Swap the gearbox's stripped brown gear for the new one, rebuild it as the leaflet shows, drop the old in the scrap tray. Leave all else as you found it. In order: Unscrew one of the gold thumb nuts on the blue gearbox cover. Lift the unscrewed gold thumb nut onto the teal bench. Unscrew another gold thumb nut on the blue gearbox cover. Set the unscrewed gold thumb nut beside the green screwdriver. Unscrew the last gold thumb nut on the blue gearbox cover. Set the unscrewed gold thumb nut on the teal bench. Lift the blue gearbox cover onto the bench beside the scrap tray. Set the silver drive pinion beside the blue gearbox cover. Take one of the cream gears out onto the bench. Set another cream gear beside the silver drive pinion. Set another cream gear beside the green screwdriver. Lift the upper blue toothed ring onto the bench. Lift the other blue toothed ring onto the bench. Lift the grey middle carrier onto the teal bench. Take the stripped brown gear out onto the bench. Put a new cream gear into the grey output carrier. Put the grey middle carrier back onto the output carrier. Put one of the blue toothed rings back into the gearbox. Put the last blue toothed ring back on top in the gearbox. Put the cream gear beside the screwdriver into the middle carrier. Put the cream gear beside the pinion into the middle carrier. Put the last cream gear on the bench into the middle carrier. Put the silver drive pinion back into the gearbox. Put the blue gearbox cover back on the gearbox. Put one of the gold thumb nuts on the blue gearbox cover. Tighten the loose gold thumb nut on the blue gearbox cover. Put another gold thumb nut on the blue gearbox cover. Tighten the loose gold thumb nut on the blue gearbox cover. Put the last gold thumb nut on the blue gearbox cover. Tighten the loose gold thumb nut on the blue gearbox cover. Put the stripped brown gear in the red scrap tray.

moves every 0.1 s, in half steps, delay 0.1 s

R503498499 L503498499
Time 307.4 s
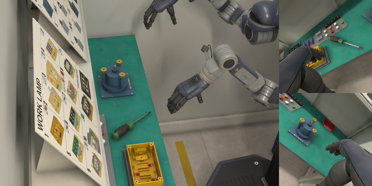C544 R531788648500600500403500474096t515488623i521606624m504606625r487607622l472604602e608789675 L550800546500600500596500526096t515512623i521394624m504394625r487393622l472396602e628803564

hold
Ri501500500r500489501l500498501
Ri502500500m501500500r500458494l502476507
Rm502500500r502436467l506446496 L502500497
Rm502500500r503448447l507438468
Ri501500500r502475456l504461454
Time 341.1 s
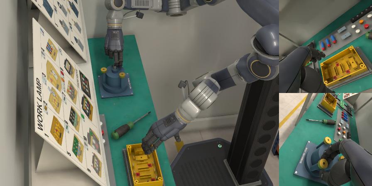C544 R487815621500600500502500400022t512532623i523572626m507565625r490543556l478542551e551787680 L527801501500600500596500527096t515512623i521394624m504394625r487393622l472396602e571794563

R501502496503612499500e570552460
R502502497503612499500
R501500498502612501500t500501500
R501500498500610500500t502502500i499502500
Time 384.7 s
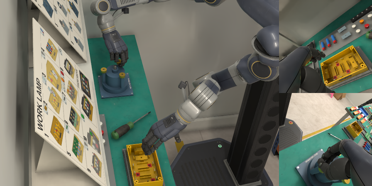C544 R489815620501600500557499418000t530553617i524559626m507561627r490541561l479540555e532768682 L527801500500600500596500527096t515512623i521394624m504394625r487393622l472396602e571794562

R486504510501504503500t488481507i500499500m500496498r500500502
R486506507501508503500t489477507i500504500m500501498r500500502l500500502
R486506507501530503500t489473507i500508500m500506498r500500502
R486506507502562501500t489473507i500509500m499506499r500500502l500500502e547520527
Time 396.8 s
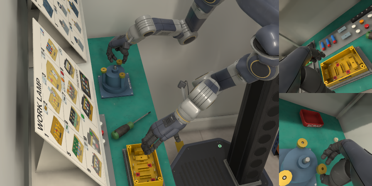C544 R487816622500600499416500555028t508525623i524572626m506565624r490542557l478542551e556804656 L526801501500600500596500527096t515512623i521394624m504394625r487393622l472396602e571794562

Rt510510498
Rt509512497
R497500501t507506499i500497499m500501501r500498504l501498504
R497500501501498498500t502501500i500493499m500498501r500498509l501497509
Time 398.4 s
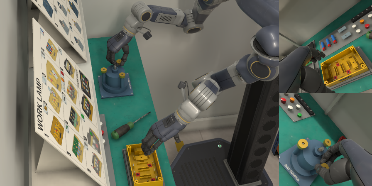C544 R487816619501600500417501444000t529541620i523556623m504555622r490541560l479540554e566798673 L526801500500600500596500527096t515512623i521394624m504394625r487393622l472396602e571794562

R497496515499390502500t487496502i500502501m501500501r500501497l500501498
R494498516500390500500t486492503i500502501m501501501
R493498514500390500500t486490503i500502500m500501500l500501499
R492500512500388500500t484487504i500501500m501502500r500501500
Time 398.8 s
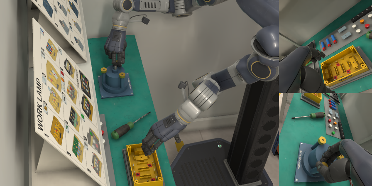C544 R488816620500600500484500401000t531545619i523560624m505557624r490542557l478540552e552786682 L527801500500600500596500527096t515512623i521394624m504394625r487393622l472396602e571794562

R491504511500388500500t485486504r500500501l500500501e400436477
R489502505500422500500i500499500r500500503l501500502
R495500504501466498500t498504499i499494499m500494498l501499503
Rt499512497i498489497m500490496l501500501
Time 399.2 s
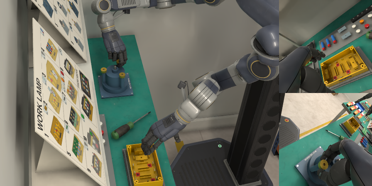C544 R487816620500600500554500416020t517531623i524567626m506564626r490542558l478541552e534775679 L526801500500600500596500527096t515512623i521394624m504394625r487393622l472396602e571794562

R501500506t501520493i498484495m499486494r500500499
Rt501519493l500500499
R499500504502502501500t501508498i499493499m500494498r500500499
R499500504502506501500t501499500i500501500m501501500r500500501l500500501
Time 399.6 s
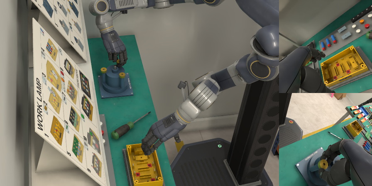C544 R487816620500600500557499418014t516535623i525566626m505562625r490542559l479541553e533774678 L526801500500600500596500527096t515512623i521394624m504394625r487393622l472396602e571794562

R499500504500532500500t501497500i499503500m501503500
R499502504500566500500t501496500i500503500m500503500
R501500503502590501500t501495500i499503500m500503500e577544525
R502500501502604501500t500497500
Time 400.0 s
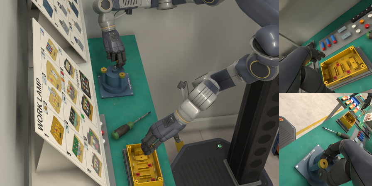C544 R486816621501600500535500406021t517532623i524570626m506566626r490542560l478541554e539778680 L526801500500600500596500527096t515512623i521394624m504394625r487393622l472396602e571794562

R497502498501610503500t500499500
R497504493500612500500m499501500e585554487
R499500494500612500500m499502500
R502500497500610500500
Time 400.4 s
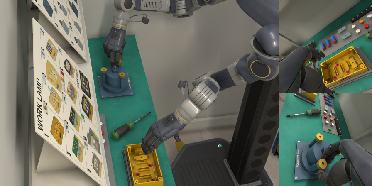C544 R486816621500600500457500410025t517529623i524571626m506567626r490542560l478541554e558789681 L526801501500600500596500527096t515512623i521394624m504394625r487393622l472396602e571794562

R502500497500610500500
R502500497502610501500
R501500496502610501500i501501500
R502500494502610501500t503504499e463522440
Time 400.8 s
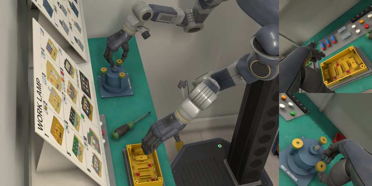C544 R486816622501600500408500461028t515527623i524571626m506568625r490542560l478541554e567800670 L526801501500600500596500527096t515512623i521394624m504394625r487393622l472396602e571794562

R502500494503612499500t505506499
R501500496502610501500t507508499e417494455
R499498494502578501500t508510499i499499500
R498498496502534501500t508511498
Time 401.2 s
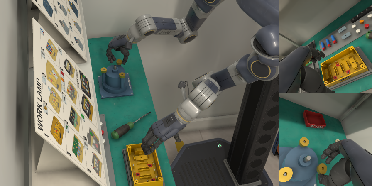C544 R487816621500600500414501550032t513523624i525572626m506568626r490542560l478541554e556803658 L526801501500600500596500527096t515512623i521394624m504394625r487393622l472396602e571795562

Rt507512498
Rt504512497
Rt502512497
Rt496500500i500494500m501495500r500498506l500498505
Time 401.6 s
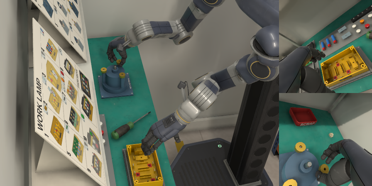C544 R486816620500600500422500563028t521526624i524571626m506568626r490542560l478541554e552802656 L526801500500600500596500527096t515512623i521394624m504394625r487393622l472396602e571795562

Rt494497501
R499500504500498500500i500493500m500495500
R501500503501494498500t496508499i499496499m500497499
R503502502501476498500t498525492i498490496m499491495r500501498l501501498
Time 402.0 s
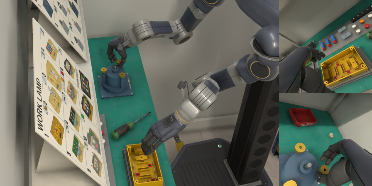C544 R486816621499600500422499563026t519524625i524566626m506564626r490540565l478539559e553802656 L526801500500600500596500527096t515512623i521394624m504394625r487393622l472396602e571795562

R503502502501440498500t501541483i498484493m499484491r500500497
R504500505501410498500t501543479i498483493m499484491r500500497l501501497e567506537
R501498510500396500500t499540480i498488495m499484492r500500497l501500498
R499498512500390500500t493529486i498488495m500483492r500500497l501500498e545482559
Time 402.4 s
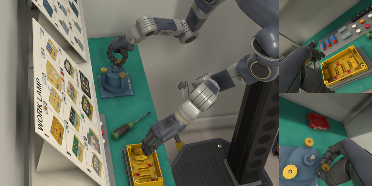C544 R487816619501600500404501527005t526537621i523554622m505558622r490540563l479540557e561804660 L527801500500600500596500527096t515512623i521394624m504394625r487393622l472396602e571795562

R501496510499388502500t492517492i499490497m501489496r500500497l500500498e519466573
R504498508499388502500t490505499i500491498m503496499r500500497l500500498
R507498507500390500500t488498503i500496499m503505502l500500498
R509498508500388500500t486492506i499494499m501502503r500501497l500501498
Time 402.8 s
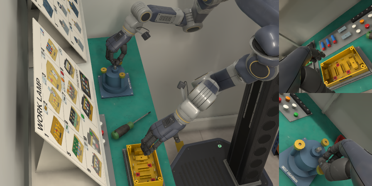C544 R486816620500600500415500448000t531555615i523557624m505548619r490540560l479540554e566798674 L526801500500600500596500527096t515512623i521394624m504394625r487393622l472396602e571794562

R507498512500388500500t486488507i500495500m500503503l500501498
R504498515500388500500t486485507i500495500m500501502
R499500519500388500500m500500501r499501499l500501499
R498500521498388499500t485484507i500495499m501502501r499502500l500501500
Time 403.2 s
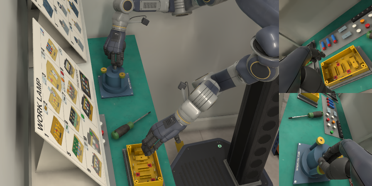C544 R487816618500600501481501402000t531555616i523559626m505552623r491541557l479541552e552785683 L527801500500600500596500527096t515512623i521394624m504394625r487393622l472396602e571794562

R499500519500386500500t484478508i500501499m501512502r499501502l500500502e401436480
R495500518502404501500t484481508i500495499m501502501r500500503
R488500514502448501500t484482508r500499503l501499503
Ri500495499m500492499r500499503l501499503
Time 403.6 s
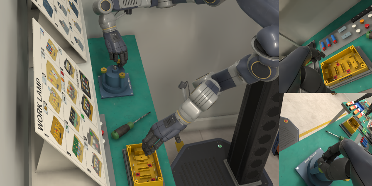C544 R489815620500600500555500417000t530551617i523560626m506562625r490542558l478541553e534774679 L527801500500600500596500527096t515512623i521394624m504394625r487393622l472396602e571794562

Ri500497499r500499503
R483506503m499490497l500499502
Rt490487504m499491497r500500502
R483506503501504503500t489483505i500503500m499495498r500500502l500500502
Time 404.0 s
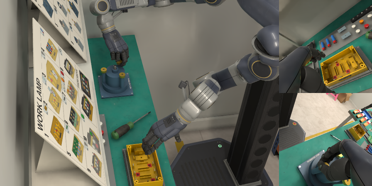C544 R489815621501600500561499421000t527548620i524558625m507564628r490541562l479540556e532773678 L527801501500600500596500527096t515512623i521394624m504394625r487393622l472396602e571794562

R484506502501524503500t489478505i500509500m499502498r500500502
R484506502501562503500t489476505i500511500m499504498r500500502l500500502
R486506500498592503500t487476504i500510500m499503497r500500502e573542527
R496502499499604502500t493490500i499505499m499502498e590548524
